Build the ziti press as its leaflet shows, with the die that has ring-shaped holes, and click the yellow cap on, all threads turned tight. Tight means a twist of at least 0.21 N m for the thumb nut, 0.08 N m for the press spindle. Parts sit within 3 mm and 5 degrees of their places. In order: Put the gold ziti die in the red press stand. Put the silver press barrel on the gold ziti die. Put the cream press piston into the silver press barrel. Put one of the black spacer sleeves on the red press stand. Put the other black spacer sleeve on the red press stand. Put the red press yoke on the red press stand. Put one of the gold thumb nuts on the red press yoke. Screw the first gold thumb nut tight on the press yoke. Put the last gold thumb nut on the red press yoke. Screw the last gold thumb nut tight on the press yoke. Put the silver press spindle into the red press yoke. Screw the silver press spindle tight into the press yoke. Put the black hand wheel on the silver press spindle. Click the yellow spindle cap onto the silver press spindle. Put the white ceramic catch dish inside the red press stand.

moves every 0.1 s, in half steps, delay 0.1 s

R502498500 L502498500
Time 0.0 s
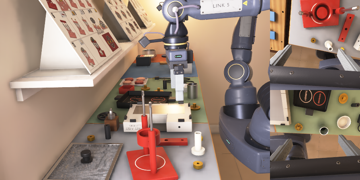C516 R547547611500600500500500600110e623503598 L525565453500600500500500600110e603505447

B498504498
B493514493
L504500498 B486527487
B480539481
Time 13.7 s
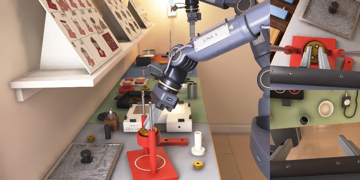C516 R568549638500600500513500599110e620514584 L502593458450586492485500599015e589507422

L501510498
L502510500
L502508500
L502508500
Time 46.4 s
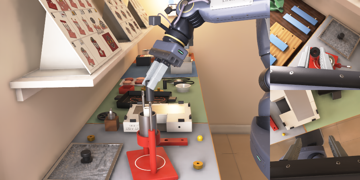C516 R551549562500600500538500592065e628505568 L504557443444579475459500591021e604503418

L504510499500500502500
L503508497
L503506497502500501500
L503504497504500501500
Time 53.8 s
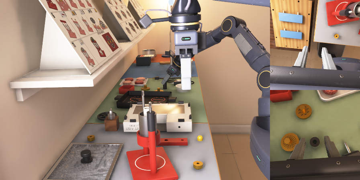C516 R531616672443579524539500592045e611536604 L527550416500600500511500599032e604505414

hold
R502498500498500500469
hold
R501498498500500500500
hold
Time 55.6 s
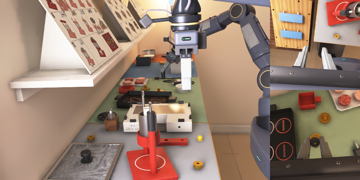C516 R527591648442579521534500594021e617517587 L527550416500600500511500599032e604505414

R487440404500492500500
R486446401500492500500
R485454397498492500500
R484462393498492499500
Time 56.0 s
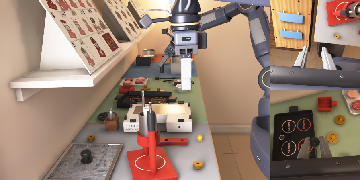C516 R524579628441579518529500596021e622510577 L527550416500600500511500599032e604505414

R485470390500490498500
R485474390500490500500
R486478392500490500500
R484480393500490500500
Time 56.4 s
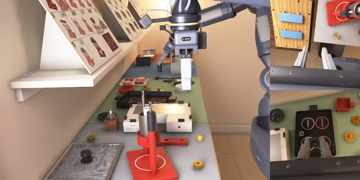C516 R520574604440579514522500597021e627507572 L527550416500600500511500599032e604505414

R483480391500492500500
R485480390498492500500
R485478390498490500500
R485478390500490500500
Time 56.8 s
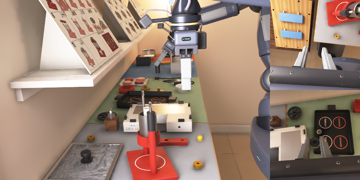C516 R517570581439579510516500599021e628505569 L526550416500600500511500599032e604505414

R485480388500490500500
R485480390500490500500
R485480388500490500500
R483480391500490500500
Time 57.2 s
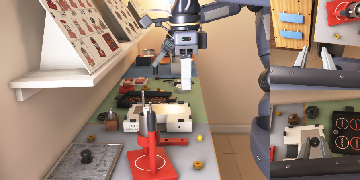C516 R513566558439579506509500600021e625505567 L526550416500600500511500599032e604505414

R483478389498490500500
R485480390498492500500
R486480392500492502500
R486480392500490502500
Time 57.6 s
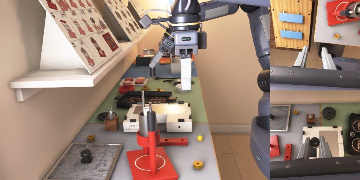C516 R509562534439579502503500600021e617505564 L526550416500600500511500599032e604505414

R485478390500490500500
R485478390500490500500
R485480390500490500500
R486480392499490502500
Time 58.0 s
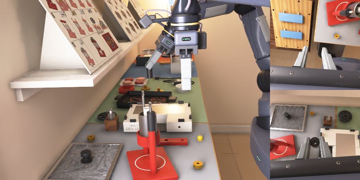C516 R505558511439579497496500600021e606506556 L526550416500600500511500599032e604505414

R486480392499490502500
R485478390500492500500e445516446
R485478390500492500500e444520440
R485482399500492500500
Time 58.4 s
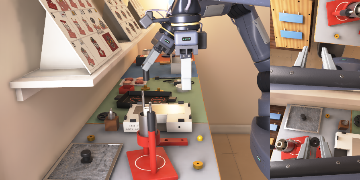C516 R501553487439579494489500599021e595509544 L526550416500600500511500599032e604505414

R488484410499492502500
R493496430499492502500
R496514460
R498518484
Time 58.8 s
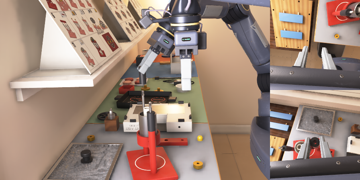C516 R499553472439579490485500599021e589512534 L526550415500600500511500599032e604505414

R501510498
hold
hold
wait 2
R503498503
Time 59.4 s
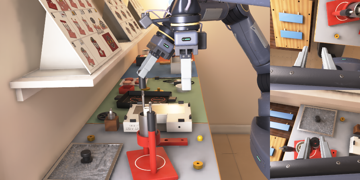C516 R499555472439579490484500599021e589513534 L526550416500600500511500599032e604505414

R503498505
R503498505
hold
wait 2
R502502501
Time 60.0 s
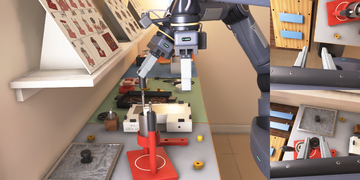C516 R499555472439579490484500599021e589512535 L526550416500600500511500599032e604505414

R502506501502500500500
R500510502
R500510500
R502510501
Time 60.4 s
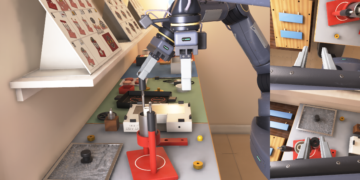C516 R499557472439579491484499599021e589513534 L526550416500600500511500599032e604505414

R503508503
R503506503498500500500
R503506503496500499500
R503504505
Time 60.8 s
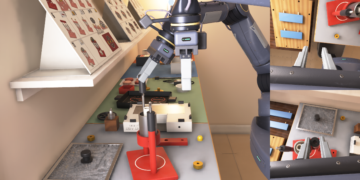C516 R499559472439579490484501599021e589513535 L526550416500600500511500599032e604505414

R501502506496500499500
R501504506
R501506506
R501510506500500500500
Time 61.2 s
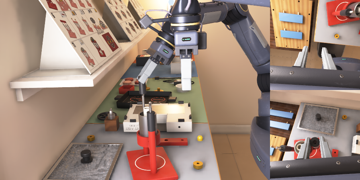C516 R499560472440579488484503599021e589513536 L526550415500600500511500599032e604505414

R501510506
R503508505
R503506503504502501500
R503506503506502500500
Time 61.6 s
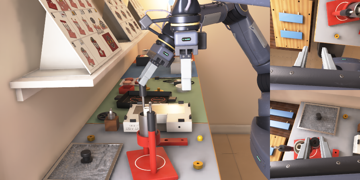C516 R499562472440579488484503599021e589513536 L526550416500600500511500599032e604505414

R502506501
R502504501504500501500
R502504501504500501500
hold
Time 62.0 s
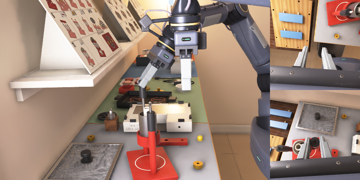C516 R499563472439579490485500599021e588513535 L526550416500600500511500599032e604505414

R502500501
hold
hold
R503520503
R503542503
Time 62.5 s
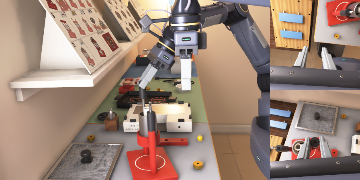C516 R499565472439579491485500599021e588513535 L526550416500600500511500599032e604505414

R503558503
R502558501
R502548501
R503530503
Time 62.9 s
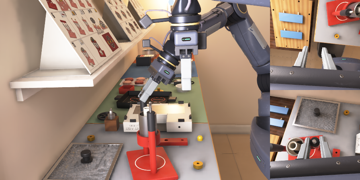C516 R499577472439579491485500599021e587514534 L526550416500600500511500599032e604505414

R503512503
hold
R502500501
hold
R502500501500500500511 L505500505500500500523
L514514515
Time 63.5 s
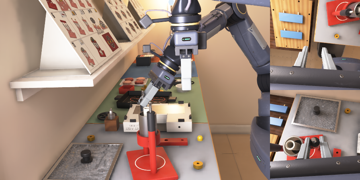C516 R499578472439579491485500599021e587514534 L527550416500600500511500599032e604505414

L528530528
L541548541
L552560551
L555566556
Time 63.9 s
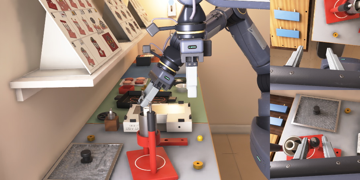C516 R499579472439579491485500599032e587514534 L533558422500600500511500599055e612504412

L556566558
L556570560
R505494503 L556568560
R516476504 L550570562
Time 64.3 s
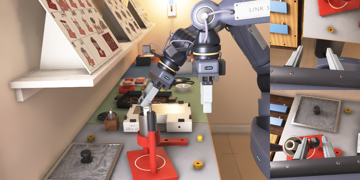C516 R499579472439579491485500599032e587514534 L544573434500600500511500599055e618505409

R530452505 L542570568
R541434506 L528568571
R546430511 L514568575
R546442528501500496500 L497566581
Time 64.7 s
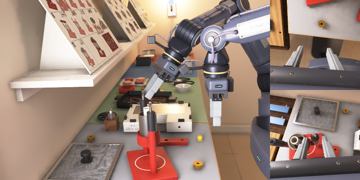C516 R505568473439579490485500599032e594510537 L551588448500600500511500599055e613504411

R543460547502500491500 L483560582
R543476574502500485500e530490554 L467554582
R548482593503500481500e534490564 L454548579
R551484607504502476500 L441542578
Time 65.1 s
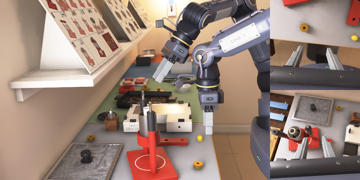C516 R514561484446583492485500599032e601507548 L547601465501600500511500599055e596505423

R553484606504502476500 L436536574
R553486604504502476500 L433534572
R553484606504500476500 L431534573
R551484607504500476500 L431532571
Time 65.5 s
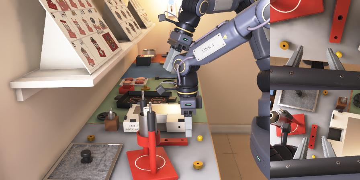C516 R525557507460591495486500599032e612505559 L533609481501600500511500599055e579511436

R554484608504502476500 L434530566
R553484604502502477500 L449524552
R553482606502502477500 L464516536
R553482604504502476500 L482506517
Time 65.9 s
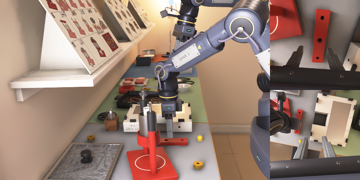C516 R536554529475597496486500599032e622505565 L521616494501600500511500599055e568518447

R553484606504502476500 L493500506500500502500
R551484605504502476500
R548482601504502476500
R540486579503500481500
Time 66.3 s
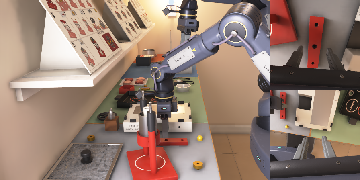C516 R547551551492600499487500599032e628505567 L519616496500600500511500599055e568519448

R529490557503500487500
R515494529
R506498509
hold
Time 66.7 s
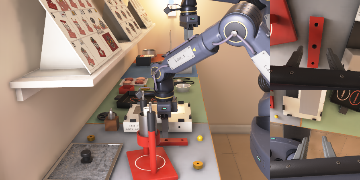C516 R551549562500600500487500599032e629505567 L519616496500600500511500599055e568519448

hold
R501498498
hold
R501498496
R500498494
hold
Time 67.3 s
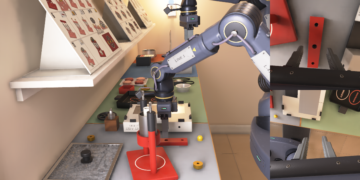C516 R551549561500600500487500599032e628505567 L519616495500600500511500599055e568519448

hold
hold
L503518497
L505538495500498500500
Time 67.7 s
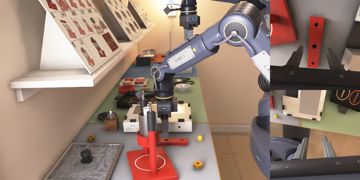C516 R551549561500600500487500599032e628505567 L519617495500600500511500599055e567519448

L505544495
L501536498
L501520498
L501506498
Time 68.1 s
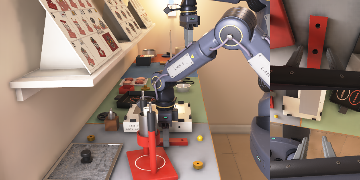C516 R551549561500600500487500599032e628505567 L519625495500600500510500599055e565522450

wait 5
L502498500
hold
hold
L502498500500500500468
hold
hold
hold
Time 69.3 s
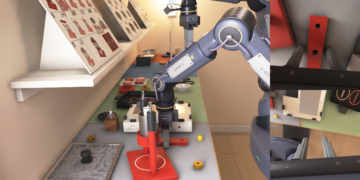C516 R551549561500600500487500599032e628505567 L519625495500600500510500599055e565521450

hold
hold
hold
hold
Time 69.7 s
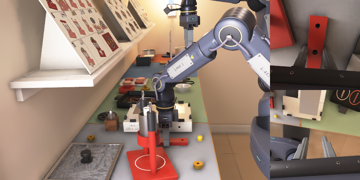C516 R551549561500600500487500599032e628505567 L519625495500600500510500599034e565521450

L501486498
L500462494500504502500
L502430485500510502500
L507404471500520500500
L509392461500528500500
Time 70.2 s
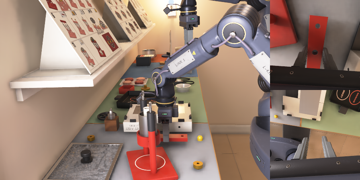C516 R551549561500600500487500599032e628505567 L520616493500600500515500599034e570517444

L509392454500532500500
L509396454500532500500
L510394456500530500500
L508396457500530500500
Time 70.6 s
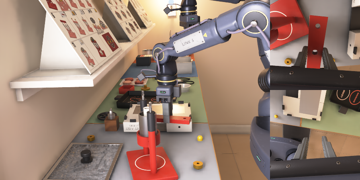C516 R551549561500600500487500599032e628505567 L521594484500600500537500593034e579510434

L508392457500532500500
L505400455500532500500
L502408456500534500500
L492428461500534500500
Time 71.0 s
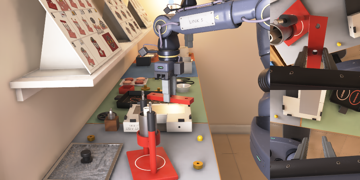C516 R551549561500600500487500599032e628505567 L522573475500600500558500582034e586508427

L483446465500536500500
L476464469500536500500
L472476472500536500500
L469484473500536500500
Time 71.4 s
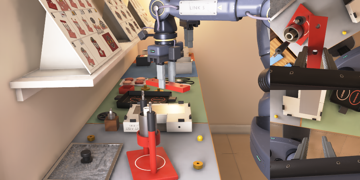C516 R551549561500600500487500599032e628505567 L518563467500600500577500564034e584509426

L467488475500536500500
L465490476500536502500
L465492476499536502500
L465492476498536500500
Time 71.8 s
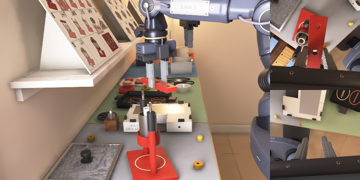C516 R551549561500600500487500599032e628505567 L510561462500600501591500540034e579511426

L468496477500534500500
L475504482500528500500
L484516487500518502500
L492518494500508502500
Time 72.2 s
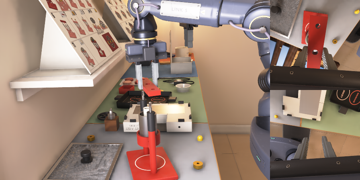C516 R551549561500600500487500599032e628505567 L504562458500600500598500519034e575514426

hold
L502498500500500500500
hold
hold
hold
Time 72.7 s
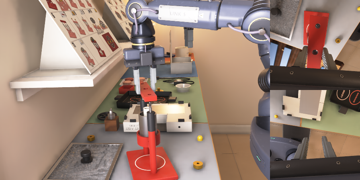C516 R551549561500600500487500599032e628505567 L503564458500600500599500517034e574514425

L504496499
L504500499
L504504499
L502506500
L502506500
L502506500
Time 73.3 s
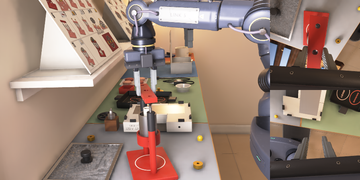C516 R551549561500600500487500599032e628505567 L503566458500600500599500517034e575514425

L502506500500500498500
L502502500
L502502500501500498500
L502500500501500496500
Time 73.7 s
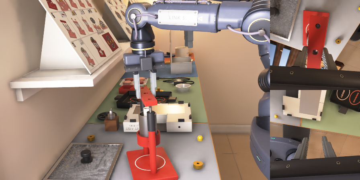C516 R551549561500600500487500599032e628505567 L503568457501600500599499517034e574515425

L502500500501500496500
L502500500
L502502500501500498500
L502504500
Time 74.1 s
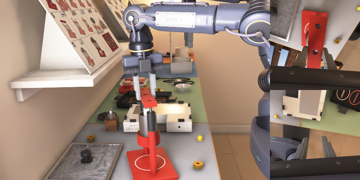C516 R551549561500600500487500599032e628505567 L503569457503600501599497517034e572516425

L502506500
L502506500499500502500
L501504498
L502502500501500504500
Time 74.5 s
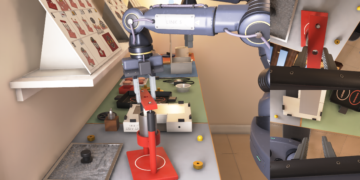C516 R551549561500600500487500599032e628505567 L503571458504600500599496517034e572516425

L502500500501500504500
L504498499499500504500
L504500499
L504502501499500502500
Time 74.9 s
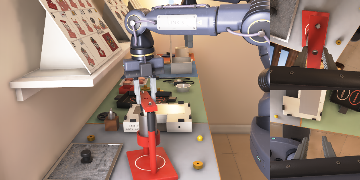C516 R551549561500600500487500599032e628505567 L503572457501600500599499517034e574515424

L504502499
L504504499500500502500
L502506500
hold
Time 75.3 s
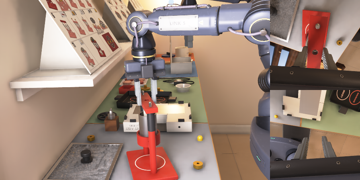C516 R551549561500600500487500599032e628505567 L503574457500600500599500517034e574515424

hold
L502502500500500500518
hold
hold
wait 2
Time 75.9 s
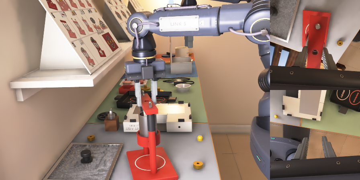C516 R551549561500600500487500599032e628505567 L503574457500600500599500517045e574515424

hold
L504494499
L504474499
L504454499
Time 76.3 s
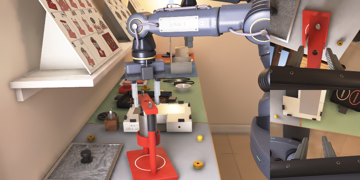C516 R551549561500600500487500599032e628505567 L503573457500600500599500517052e575515424

L506448500500496500500
L512456499500492500500
L524474498500482500500
L536492495500472500500
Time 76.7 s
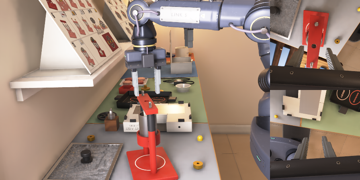C516 R551549561500600500487500599032e628505567 L505564457500600500598500521052e577513425

L544502495500468500500
L546504495500466500500
L546504495500464500500
L544506495500464500500
